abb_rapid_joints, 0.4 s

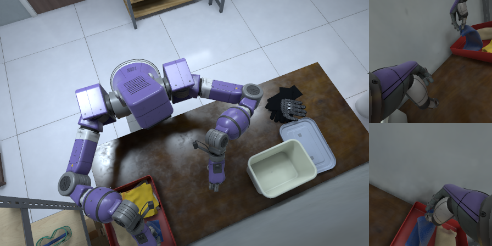R joints 117 34 -59 91 58 -84 50, 653 -108 155, 2 16 -99, 100 3 2, 4, tips 16 39 123, 23 57 125, 6 59 125, -10 44 56. L joints 120 65 -66 127 67 -76 48, 518 185 143, 10 -3 -99, -96 25 -10, 44, tips 15 -17 124, 24 -76 125, 7 -76 125, -10 -40 66. Torso joints 262. Base. Camera 611 31 1200, -33 11 -94, 33 94 0
T_ROB_R: MoveAbsJ [117.4,34.5,-59.4,91.2,58.3,-83.8,50.0], vmax, fine, tool0;
T_ROB_R: g_MoveTo 4.3;
T_ROB_R: Set_thumb [15.8,38.8,123.1];
T_ROB_R: Set_index [23.0,56.8,124.8];
T_ROB_R: Set_middle [6.0,59.3,124.9];
T_ROB_R: Set_ring [-10.1,43.5,55.5];
T_ROB_L: MoveAbsJ [119.6,65.0,-66.1,127.3,67.0,-76.2,47.7], vmax, fine, tool0;
T_ROB_L: g_MoveTo 43.8;
T_ROB_L: Set_thumb [14.8,-17.4,124.0];
T_ROB_L: Set_index [23.5,-76.0,125.0];
T_ROB_L: Set_middle [6.6,-76.3,125.3];
T_ROB_L: Set_ring [-9.9,-40.1,66.1];
Set_torso [262.4];
Set_base [0.0,0.0,0.0];

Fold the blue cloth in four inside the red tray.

T_ROB_R: MoveAbsJ [120.0,32.4,-56.8,89.1,60.9,-85.6,50.7], vmax, fine, tool0;
T_ROB_R: g_MoveTo 0.0;
T_ROB_R: Set_thumb [16.6,49.8,119.1];
T_ROB_R: Set_index [22.1,51.8,122.9];
T_ROB_R: Set_middle [5.5,54.2,122.9];
T_ROB_R: Set_ring [-10.1,42.9,55.8];
T_ROB_L: g_MoveTo 44.1;
T_ROB_L: Set_thumb [14.8,-17.5,124.0];
T_ROB_L: Set_index [23.5,-76.2,125.0];
T_ROB_L: Set_middle [6.6,-76.4,125.2];
T_ROB_L: Set_ring [-9.9,-40.1,66.2];
Set_base [-0.3,-0.1,0.0];
